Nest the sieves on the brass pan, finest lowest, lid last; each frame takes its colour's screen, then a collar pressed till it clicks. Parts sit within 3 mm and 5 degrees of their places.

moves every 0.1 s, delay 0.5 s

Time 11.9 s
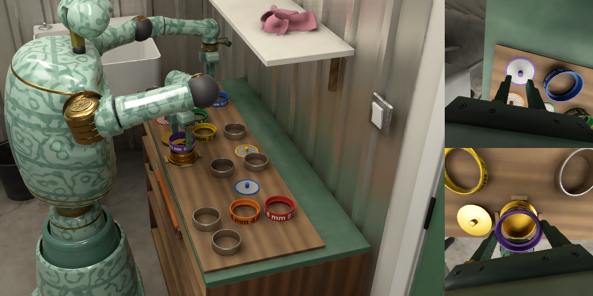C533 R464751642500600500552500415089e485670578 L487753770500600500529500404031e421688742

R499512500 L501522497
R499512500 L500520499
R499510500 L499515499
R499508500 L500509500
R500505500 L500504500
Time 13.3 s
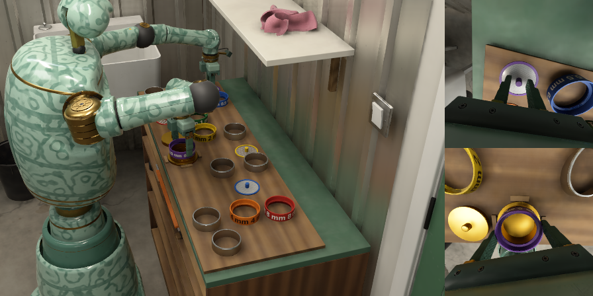C533 R464757642499600500552500415089e486675579 L488764769500600500529500404031e423694739

R514477497 L498475486e488480511
R528478494500500500488 L496474472
R541486491 L493479458
R549495489 L491486448
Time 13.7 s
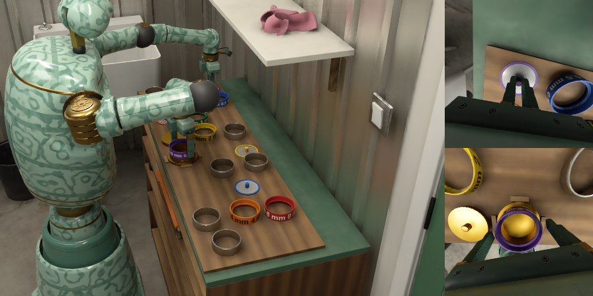C533 R464757642500600499552500415109e486674579 L488763769500600500529500404012e423693740

R552501488 L490491443
R553502489 L489492442
R552503489 L489492441499500500500e497488501
R552503489 L490493442e502488498
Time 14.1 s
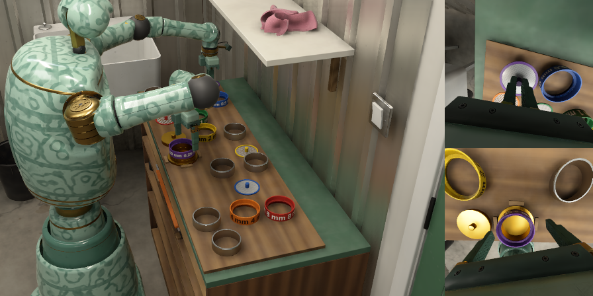C533 R470749641500600500552500415097e486669575 L487755764500600500529500404011e418686744

R552503489 L490493441
R552503489 L490493442
R547503490 L490492442
R539504492 L490493441
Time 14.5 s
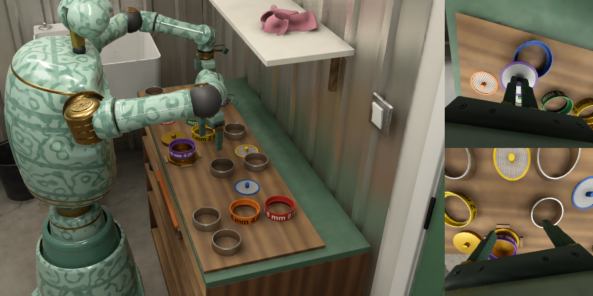C533 R488748638500600500552500415097e487672568 L483751745500600500529500404011e412681748

R527505495 L490493441
R517506497 L489493441
R509505498 L489492441
R503503500 L490492441
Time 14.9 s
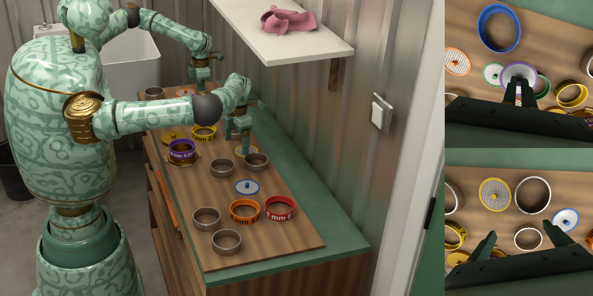C533 R512749633499600500552501415097e488678567 L478747718500600500529500404011e413676746

L490493442
L489494442
R499500500 L489495441
L489497442
